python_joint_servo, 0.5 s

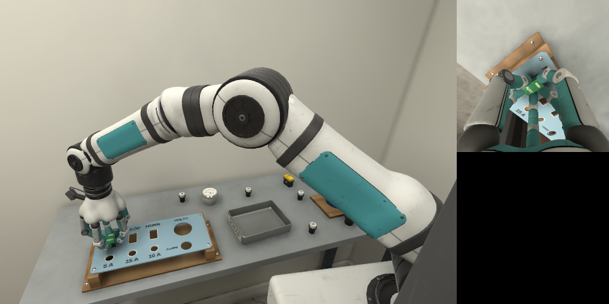R joints -59 50 69 0 61 141, 408 573 66, 1 0 -100, 14 -99 0, 20, tips 0 -17 144, 23 -6 146, 10 15 145, -10 15 145, -22 -6 146. Torso joints 665. Base. Camera -136 349 590, 88 -15 -46, -15 -99 2
arm.servo_j([-1.025, 0.866, 1.212, -0.003, 1.057, 2.459])
arm.gripper.move(0.020)
arm.move_thumb(0.000, -0.017, 0.144)
arm.move_index(0.023, -0.006, 0.146)
arm.move_middle(0.010, 0.015, 0.145)
arm.move_ring(-0.010, 0.015, 0.145)
arm.move_little(-0.022, -0.006, 0.146)
torso.move(0.665)
base.move(0.000, 0.000, 0.000)

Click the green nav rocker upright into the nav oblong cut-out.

arm.servo_j([-1.025, 0.892, 1.206, -0.003, 1.039, 2.459])
arm.gripper.move(0.004)
arm.move_thumb(0.000, -0.002, 0.135)
arm.move_index(-0.007, 0.003, 0.128)
arm.move_middle(-0.004, -0.005, 0.129)
arm.move_ring(0.004, -0.006, 0.128)
arm.move_little(0.008, 0.002, 0.128)
torso.move(0.664)
